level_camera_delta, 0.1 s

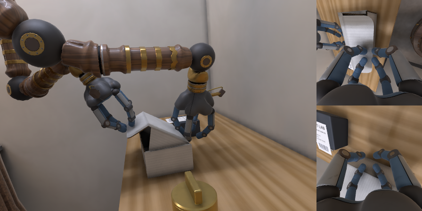R 95 241 660, -11 93 36, -40 29 -87, 40, tips 0 -30 179, 30 0 179, 0 30 179, -29 0 179. L -131 171 625, 47 88 8, -49 34 -81, 27, tips 0 24 179, 22 1 179, -1 -23 179, -24 0 179. Base. Camera 319, -2 19 98, 99 11 0

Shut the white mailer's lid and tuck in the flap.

R501500500500500500500t500499500i500500500m500500500r500500500 L508505501503500486478t500487492i482499489m501518489r521500488 B500500500
